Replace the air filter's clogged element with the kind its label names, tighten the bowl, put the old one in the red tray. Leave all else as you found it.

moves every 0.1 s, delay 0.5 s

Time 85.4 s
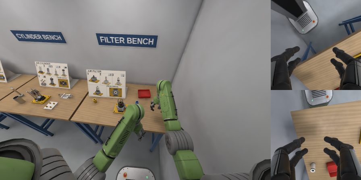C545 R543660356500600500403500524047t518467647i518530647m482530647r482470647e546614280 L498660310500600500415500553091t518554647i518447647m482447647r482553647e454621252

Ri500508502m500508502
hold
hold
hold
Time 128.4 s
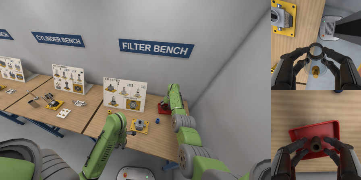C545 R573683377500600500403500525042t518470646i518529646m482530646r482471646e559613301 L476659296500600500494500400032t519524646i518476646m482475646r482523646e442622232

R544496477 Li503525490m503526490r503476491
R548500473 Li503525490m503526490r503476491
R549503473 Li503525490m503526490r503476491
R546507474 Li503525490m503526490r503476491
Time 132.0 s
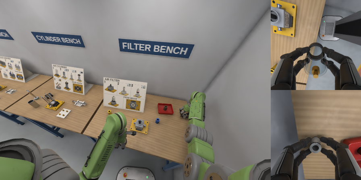C545 R611686356500600500403500525019t518483647i518518647m482520647r482482647e574619288 L476659296500600500494500400032t519524646i518476646m482475646r482523646e442623232

Rt500501499m500498500r500501499 Li503525490m503526489r503476491
Rt500505497i500491496m500492497r500508496 Li503525490m503526490r503476491
Rt500509495i500483492m500485493r500515493 Li503525491m503526490r503476491
Rm500485493r500515493 Li503525491m503526490r503476491
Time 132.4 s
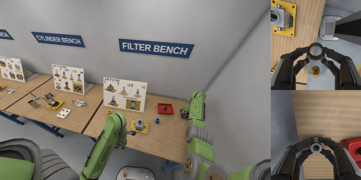C545 R611687356500600500403500525007t518489647i518513647m482515647r482487647e574619288 L476659296500600500494500400032t519524646i518476646m482475646r482523646e442623232

Ri500488495 Li503525491m503526490r503476491
Rm500488495 Li503525490m503526490r503476491
R499493499 Li503525490m503526490r503476491
R499482499 Li503525491m503526490r503476491
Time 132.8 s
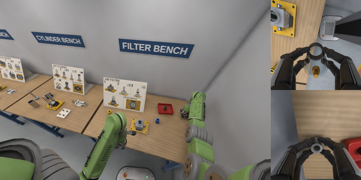C545 R611687356500600500403500525000t519493646i518509646m482513646r482489646e574619288 L476659296500600500494500400032t519524646i518476646m482476646r482523646e442623232

R495471499 Li503525491m503526490r503476491
R489464497t499507497i500488495m500487495r500515494 Li503525491m503526490r503476491
R480466495t499508496i500487493m500485493r500517492 Li503525490m503526490r503476491
R469474493t499509495i500485492m500483492r500519491 Li503525490m503526490r503476491
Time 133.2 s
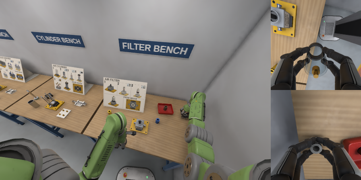C545 R611686356500600500403500525000t519494645i518507645m482512646r482489646e574619288 L476659296500600500494500400032t519524646i518476646m482476646r482523646e442623232

R459483491t500510495i500484492m500482492 Li503525490m503526490r503476491
R451489489 Li503525491m503526490r503476491
R447493488 Li503525491m503526490r503476491
R446494488 Li503525490m503526490r503476491
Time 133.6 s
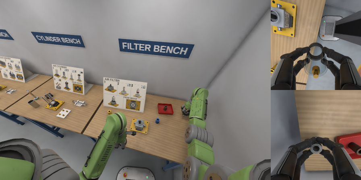C545 R607673355500600501403500525000t519495645i518507645m482512646r482489646e572616286 L476659296500600500494500400032t519524646i518476646m482476646r482523646e442622232

R446494489 Li503525490m503526490r503476491
R446494488 Li503525490m503526490r503476491
R446494488 Li503525490m503526490r503476491
R446494488 Li503525490m503526490r503476491
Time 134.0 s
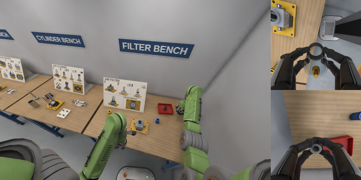C545 R588667351501600501403501525000t520498644i518506644m482511645r482489646e562619279 L476659296500600500494500400032t519524646i518476646m482476646r482523646e442622232

R446494488 Li503525490m503526490r503476491
R447494488 Li503525490m503526490r503476491
R446494488 Li503525490m503526490r503476491
R447494488 Li503525490m503526490r503476491
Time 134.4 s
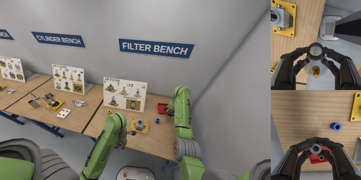C545 R566665347501600500403501525000t520498643i518506644m482511645r482489646e553621273 L477659297500600500494500400032t519524646i518476646m482476646r482523646e442622233

R447493488 Li503525490m503526490r503476491
R447494488 Li503525490m503526490r503476491
R448494489 Li503525490m503526490r503476491
R451494489 Li503525490m503526490r503476491
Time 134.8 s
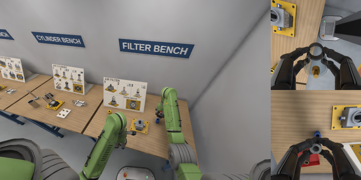C545 R543663342501600500403501525000t520498643i518506644m482510645r482489646e547622268 L477659297500600500494500400032t519524646i518476646m482476646r482523646e442623233

R459495490 Li503525490m503526490r504476491
R470496492 Li504525490m503526490r504476491
R482497495 Li504525490m504526490r504476491
R493498497t499502499i500491496m500490496r500514494 Li504525490m504526490r504476491
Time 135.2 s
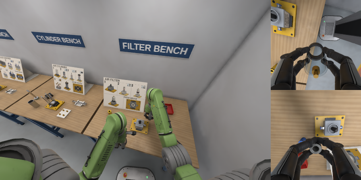C545 R521660338501600500403501525000t520498643i518506644m482510645r482489646e540622267 L477659297500600500494500400032t519524646i518476646m482476646r482523646e443623233

Li504525490m504526490r504476491
R501499499 Li504525490m504526490r504476491
Li504525490m504526490r504476491
Li504525490m504526490r504476491
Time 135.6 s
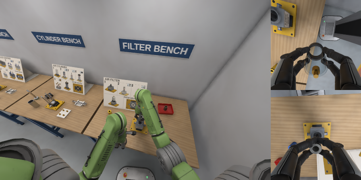C545 R508659335501600500403501525000t520498643i518506644m482510645r482489646e536621268 L477659297500600500494500400032t519524646i518476646m482476646r482523646e443623233

Li504525490m504526490r504476491
R501500499 Li504525490m504526490r504476491
Li504525490m504526490r504476491
Li504525490m504526490r504476491
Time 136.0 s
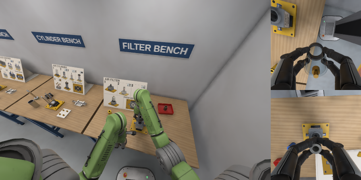C545 R507658335500600500403500525000t520498644i518506645m482511645r482489646e536621268 L477659297500600500494500400032t519524646i518476646m482476646r482523646e443623233

Lt498482494i504525491m504526491r504476491
Li504525491m504526491r504476491
R500500498 Li504525490m504526490r504476491
R500507498 Li504525490m504526490r504476491
R501514498e501506497 Li504525490m504526490r504476491
R501518499e502507496 Li504525490m504526490r504476491
R501519499 Li504525490m504526490r504476491
R500519499 Li504525490m504526490r504476491
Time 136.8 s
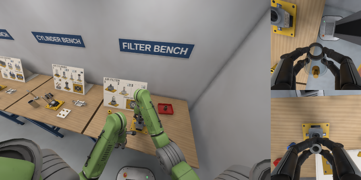C545 R507659335500600500403500525000t520498644i518506645m482511645r482489646e536622268 L477659297500600500494500400032t518524646i518476646m482475646r482523646e443623233

R500516498 Li504525490m504526490r504476491
R500512498 Li504525490m504526490r504476491
R500508498 Li504525490m504526490r504476491
Li503525490m503526490r504476491
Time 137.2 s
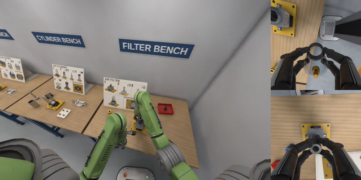C545 R508665335500600500403500525000t520498644i518506645m482511645r482489646e536625267 L477659297500600500494500400033t518524646i518476646m482475646r482523646e443622233

R501501499i500490495m500488495r500516493 Li503525490m503526490r503476491
Rt499505497i500488494m500486494r500517492 Li503525490m503526490r503476491
Rt499506497i500486493m500485493r500519491 Li503525490m503526490r503476491
R500500499t499506496m500484492r500520490 Li503525490m503526490r503476491
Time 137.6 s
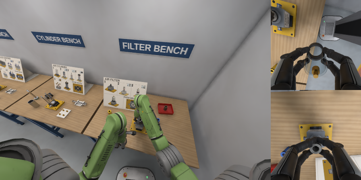C545 R507671335500600500403500525000t520498644i518506645m482511645r482489646e537628266 L477659297500600500494500400033t518524646i518476646m482475646r482523646e443622233

Ri500485493r500520491 Li503525490m503526490r503476491
Li503525490m503526490r503476491
R501499499 Li503525490m503526490r503476491
R500499499 Li503525490m503526490r503476491
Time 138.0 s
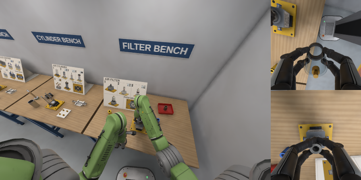C545 R507671335500600500403500525000t520498644i518506644m482511645r482489646e537628266 L477659297500600500494500400033t518524646i518476646m482475646r482523646e443622233

Li503525490m503526490r503476491
Rt499505497i500486493 Li503525490m503526490r503476491
Rt499504497i500487493 Li503525490m503526490r503476491
Ri500488493 Li503525490m503526490r503476491
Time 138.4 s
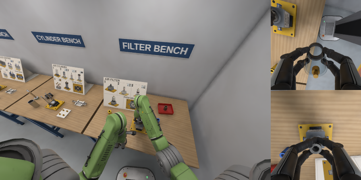C545 R507671335500600500403500525000t520498643i518506644m482510645r482489646e537628266 L477659297500600500494500400033t518524646i518476646m482475646r482523646e443622233

R501500499t499496501i500497498m500492498r500512496 Li503525490m503526490r503476491
Rt499465509i500528508m500522507r500481506 Li503525490m503526490r503476491
R501500498t499438508i500557507m500551505r500448504 Li503525490m503526490r503476491
Rt499434501i500566502m500561500r500438499 Li503525490m503526490r503476491
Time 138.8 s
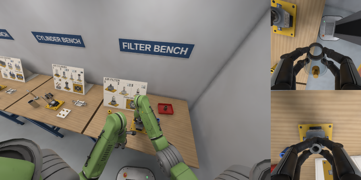C545 R507671335500600500403500525000t520498643i518505644m482510645r482489646e536628266 L477659297500600500494500400033t518524646i518476646m482475646r482523646e443622233

Rt500457494i500550495m500547495 Li503525490m503526490r503476491
Rt500481494i500525494 Li503525490m503526490r503476491
Ri500508496m500508497 Lt500481493i503525490m503526490r503476491
Rt500499499i500500499 Li503525490m503526490r503476491
